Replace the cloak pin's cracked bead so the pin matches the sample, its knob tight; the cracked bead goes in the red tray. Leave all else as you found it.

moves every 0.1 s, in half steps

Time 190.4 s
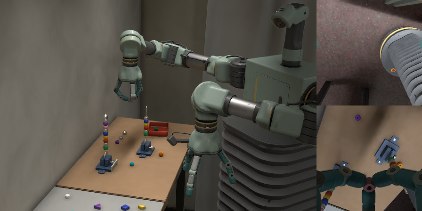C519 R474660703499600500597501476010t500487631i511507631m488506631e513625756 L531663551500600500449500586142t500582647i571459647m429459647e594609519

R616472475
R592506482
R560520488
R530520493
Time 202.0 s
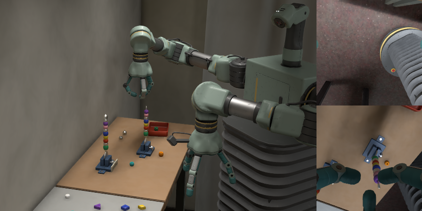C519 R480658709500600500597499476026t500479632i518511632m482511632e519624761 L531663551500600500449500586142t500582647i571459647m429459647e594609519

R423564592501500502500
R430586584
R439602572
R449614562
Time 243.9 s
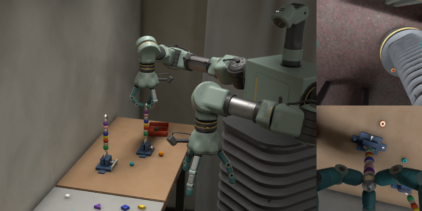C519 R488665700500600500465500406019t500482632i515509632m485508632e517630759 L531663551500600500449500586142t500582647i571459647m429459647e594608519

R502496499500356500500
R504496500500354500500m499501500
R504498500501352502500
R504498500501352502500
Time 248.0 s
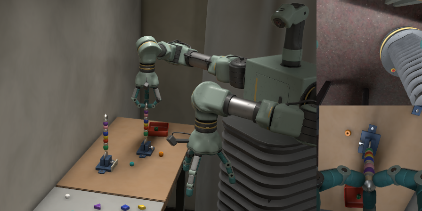C519 R488666700500600500413500549012t500485631i512507631m488507631e518625761 L531663551500600500449500586142t500582647i571459647m429459647e594608519

R504496498500648500500i492496495m507495495
R504496498500648500500t500505498i493496496m506495496
R504496498500648500500t500504498m505496497
R504496498500648500500i495497497
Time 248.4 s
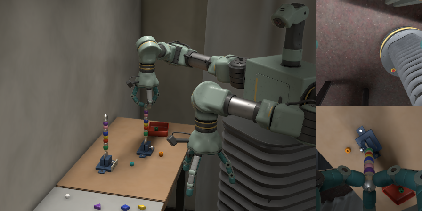C519 R488665700500600500484500599012t500486632i512507632m488507631e518626760 L531663551500600500449500586142t500582647i571459647m429459647e594608519

R503496501500648500500t500503498i495498497m504497497
R503496501500648500500t500502499i496498498m503497498e495502498
R502496499500646500500m503498498
R504496498500646500500t500502499i497499498
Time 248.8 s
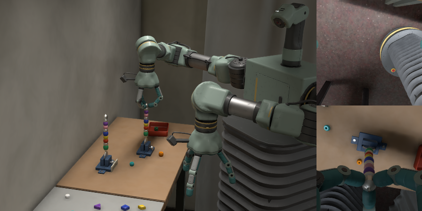C519 R488665700500600500551500586013t500485632i512507632m487507632e518626760 L531663551500600500449500586142t500582647i571459647m429459647e594608519

R504498498500648500500m503498498
R504498498500648500500
R502498499500648500500m502498498
R502496499500648500500
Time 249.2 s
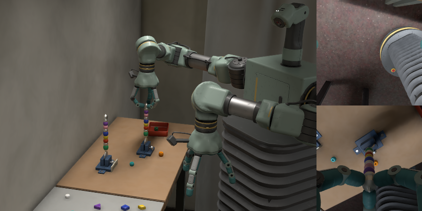C519 R488665700500600500599500515013t500485632i513507632m487508632e518627760 L531663551500600500449500586142t500582647i571459647m429459647e594608519

R503496501500648500500
R504496500500648500500i496498498m503497498
R504498500500648500500t500503498i495498497
R504498498500646500500
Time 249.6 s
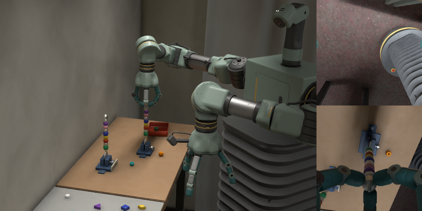C519 R488665700500600500580500440013t500485632i514506632m487508632e518628760 L531663551500600500449500586142t500582647i571459647m429459647e594608519

R504498498500646500500i494500497e494502497
R504496498500648500500m503496498
R504496498500648500500i494501498
R502496499500648500500t500502499i495502498m502496498
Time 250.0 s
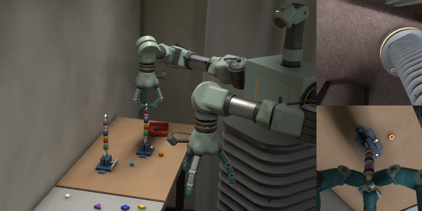C519 R488665700500600500514500401013t500485632i513506632m488508632e517629760 L531663551500600500449500586142t500582647i571459647m429459647e594609519

R503496501500648500500i495501498
R503498501500640500500t500503498m502495498
R503498501500604500500
R504498500500562500500
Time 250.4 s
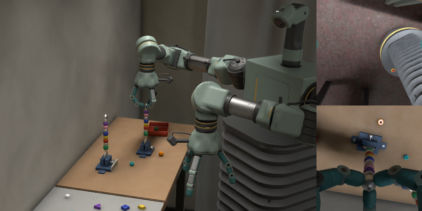C519 R488665700500600500444500417013t500485632i513507632m487507632e517630759 L531663551500600500449500586142t500582647i571459647m429459647e594608519

hold
Ri495499497
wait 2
Rt500506496i491496494m507494494
R502496499500508500500t500510493i486493490m512491490
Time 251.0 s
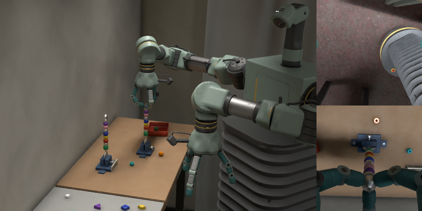C519 R488666700500600500434500425013t500485631i512507631m487507632e517630759 L531663551500600500449500586142t500582647i571459647m429459647e594608519

R502496499500536500500t500511493i485493489m513491489
R503496501500562500500
R504496500500560500500i486494490
Rt500510493m512490490
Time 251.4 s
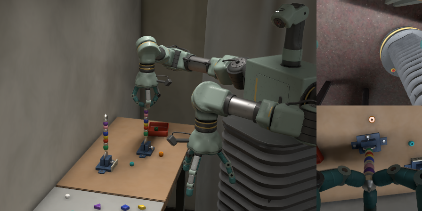C519 R488666700500600500419500442012t500486631i513506631m489508631e517631759 L531663551500600500449500586142t500582647i571459647m429459647e594608519

Ri485496490m511489490
hold
Rt500509494i485497491m509489491
hold
Ri485498491m509488491
R503496501501504502500
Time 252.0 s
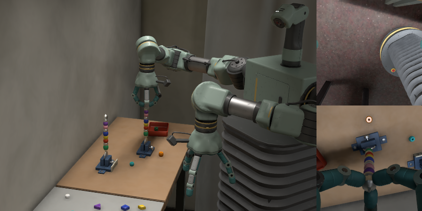C519 R488666700500600500415500447012t500486631i513505631m489509631e517631759 L531663551500600500449500586142t500582647i571459647m429459647e594608519

R503496501501520502500
R502496499501534502500
R502496499500532500500
R503496501500522500500i485499491m508487491
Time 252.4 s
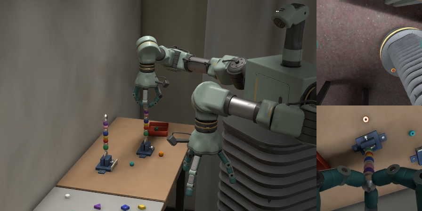C519 R488666699500600500409500459012t500486632i513505631m489509632e517631759 L531663551500600500449500586142t500582647i571459647m429459647e594608519

hold
hold
Rt500508494i486500492m507486491
hold
Rt500512492i481498488m511484487
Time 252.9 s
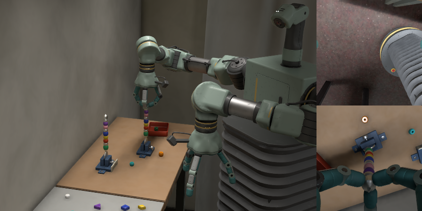C519 R488666700500600500408500462012t500485632i513506631m488508631e517632759 L531663551500600500449500586142t500582647i571459647m429459647e594608519

R504496500500504500500t500513491i480496486m513485486
R504496500500510500500m514486486
R504496500500522500500
R504496500500524500500
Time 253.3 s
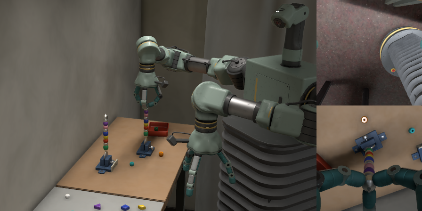C519 R488666700500600500406500465012t500486632i513506631m488507631e516632759 L531663551500600500449500586142t500582647i571459647m429459647e594608519

R504496500500520500500
hold
Ri481497487m513485487
hold
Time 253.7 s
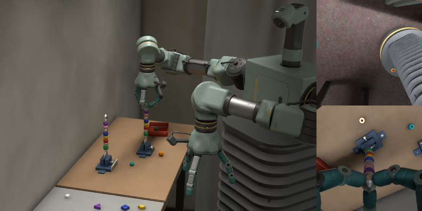C519 R488666700500600500404500473012t500486632i513506631m488508631e516635758 L531663551500600500449500586142t500582647i571459647m429459647e594608519

hold
R503496501500500500500t500506496i490497494m507493494
R503496501500492500500t500499500i499500500m501500500
R503496501500468500500t500501500
R504496500500446500500t500501500i499500500m500499500
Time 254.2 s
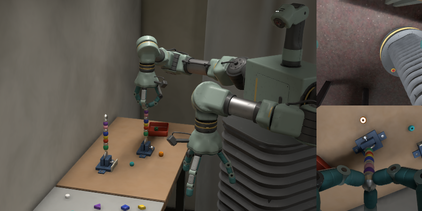C519 R488665700500600500406500465014t500485632i514506632m488509632e516634758 L531663551500600500449500586142t500582647i571459647m429459647e594608519

R504498500500448500500
hold
hold
Rt500502499i498499499m502498499
